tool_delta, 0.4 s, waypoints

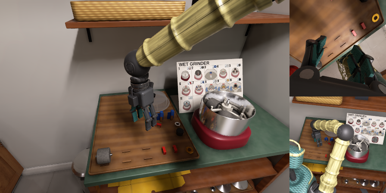R -3 399 420, 9 99 -7, 68 -11 -72, 66. Base. Head 8 34. Camera 565, 0 56 83, 100 0 0

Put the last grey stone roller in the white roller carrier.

R371449528496492557500 B500500500 E500500
